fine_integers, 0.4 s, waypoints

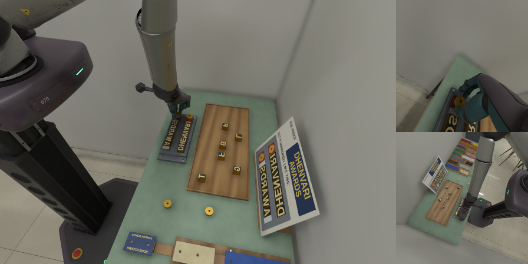R 330 293 50, -1 0 -100, 2 100 0, 17, tips 14 29 124, 24 61 125, 5 62 125, -10 40 62, -21 40 56. Base. Camera 546 -294 610, -14 67 -73, 98 22 1
32983,29345,5020,-288,-31325,30,1733,1397,2945,12398,2374,6122,12487,524,6234,12482,-996,3976,6165,-2092,3966,5577,0,0,0

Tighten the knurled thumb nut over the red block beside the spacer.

33221,29435,5149,-13203,-28512,25,253,1847,5225,11610,2243,5249,12157,613,5222,12073,-987,4063,5704,-2125,4074,5240,4,9,2
